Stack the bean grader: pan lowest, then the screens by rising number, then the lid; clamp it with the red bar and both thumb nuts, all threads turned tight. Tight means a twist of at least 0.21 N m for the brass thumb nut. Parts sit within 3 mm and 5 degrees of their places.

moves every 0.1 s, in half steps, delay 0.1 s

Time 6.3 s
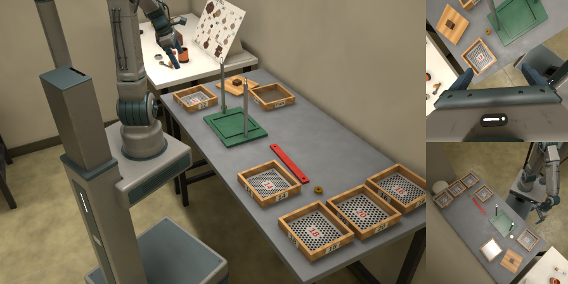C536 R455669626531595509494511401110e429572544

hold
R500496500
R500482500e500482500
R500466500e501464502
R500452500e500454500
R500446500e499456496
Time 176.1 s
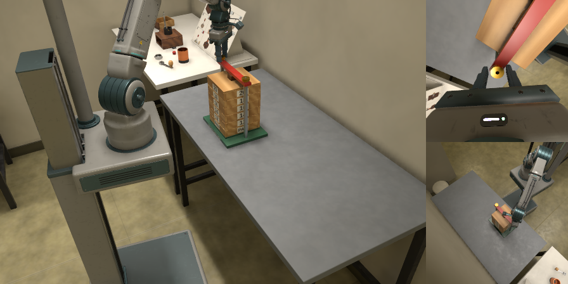C536 R499670627500600500470500405040e452569565

R500498500500390500500
R498500501500390500500
R500500500500400500500
R500500500500440500500
hold
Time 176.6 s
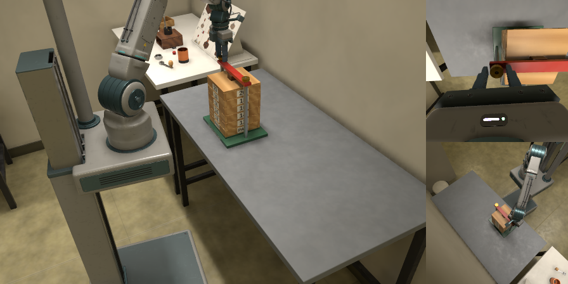C536 R499670627500600500553501415040e457569561

R500500500500498500500
R500500500501500502460
hold
hold
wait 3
R499500498500544500500e484500511
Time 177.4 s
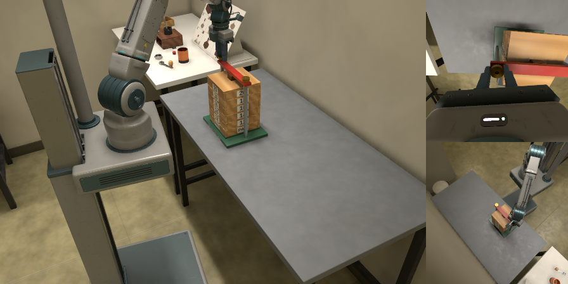C536 R499670627499600501554501416028e457569561

R501500498500590500500
R500500500500610500500
R500500500500610500500
R500500500499610498500e470502519
R500500500499610498500
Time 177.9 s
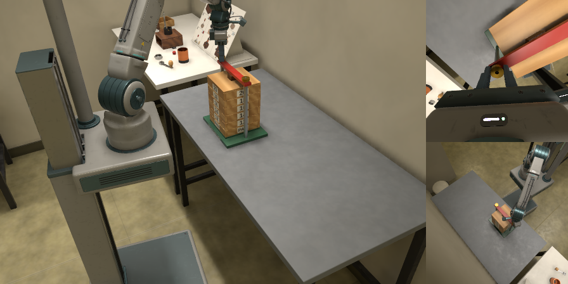C536 R499670627499600501476501403028e451569565

R500500500500610500500
R500500500502610499500
R502500499502610499500e471506521
R502500499500610500500
R502500501499610498500
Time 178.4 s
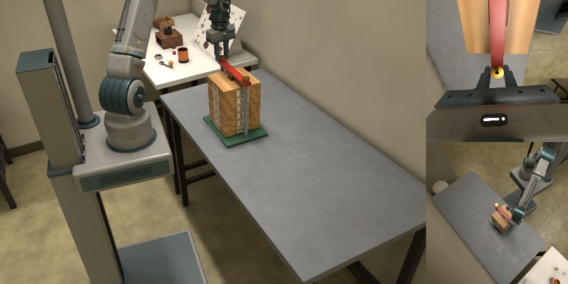C536 R499670627500600501405500469028e444571571

R502500501499610498500
R502500501501612498500
R502500501501612498500e470514524
R502500501499610498500
R502500499499610498500
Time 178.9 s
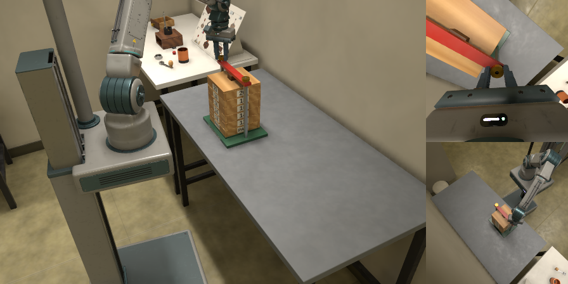C536 R498670627500600500423500564028e437574576

R504500499499610498500
R504500499499610498500e471522528
R504500499499610498500
R504498499499610498500
R504498499499610498500
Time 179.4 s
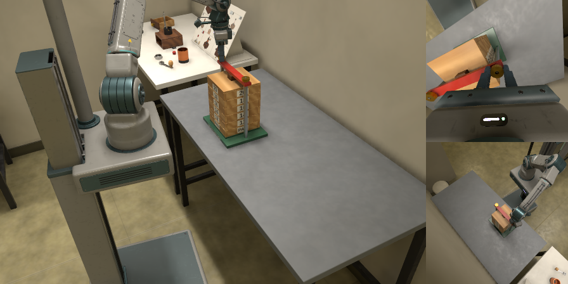C536 R498670627500600500513501599028e430579582

R502498499499610498500e475526526
R501498498499612498500
R501498498499612498500
R501498498500610500500e478530523
R501498498500610500500
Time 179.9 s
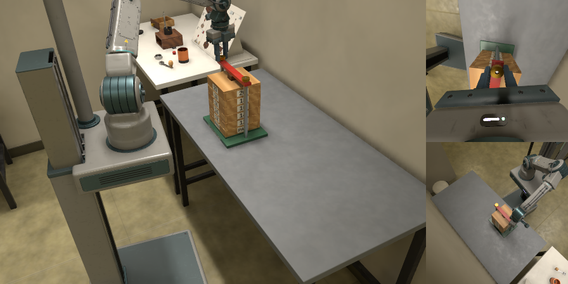C536 R498670627499600500595501533028e425586588

R501498498499610498500
R501498498499610498500
R501498498500610500500e481532520
R501498498499610498500
R499498498499610498500
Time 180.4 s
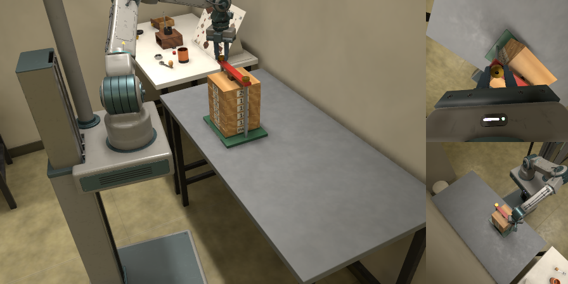C536 R499670627499600500584501446028e420594593

R499498498500604500500
R499498498500566500500e489522512
hold
R499498498500504500500
hold
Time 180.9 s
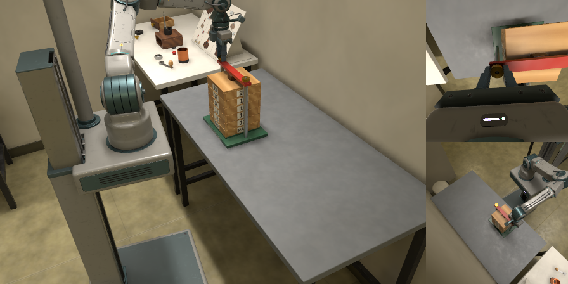C536 R499670627499600501539501408028e418598596

hold
R499498498500500500511
hold
hold
hold
R500500500500492500500
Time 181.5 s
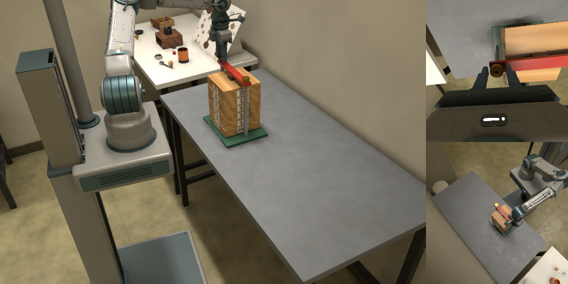C536 R499670627499600501539501408039e418598596

R500500500500456500500
R500500500500414500500
R502498499500394500500
R502498499500390500500e512474484
R499500498500390500500
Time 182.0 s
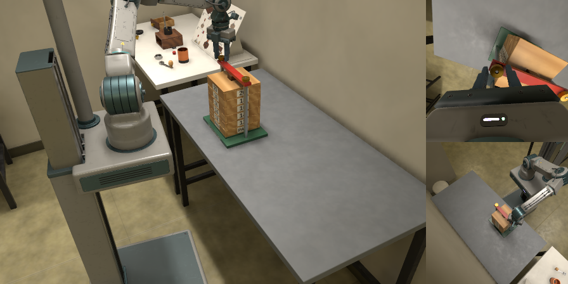C536 R499670627499600500590501456039e421592592

R500500500500390500500
R499498498500390500500
R501498498500390500500e517474480
R500500500500390500500
R501500502500390500500
